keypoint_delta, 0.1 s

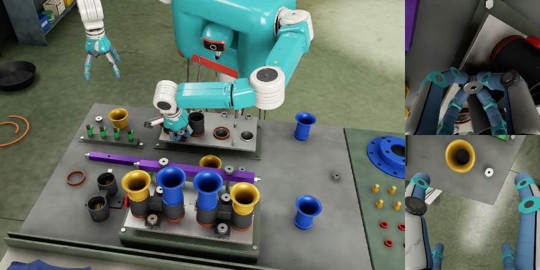R -350 696 1073, -1 100 0, -82 0 58, 126, tips 0 -73 123, 72 0 123, 0 72 123, -72 0 123. L -69 830 884, 15 95 28, -88 0 47, 19, tips 0 17 122, 17 0 122, 0 -16 122, -17 0 123. Base. Camera 916, 0 69 72, 100 0 0

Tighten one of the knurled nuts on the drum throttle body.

R500500500t500500500i500500500m500500500r500500500 L500499500515499492488499506t500483491i476500486m500523486r526500485 B500500500
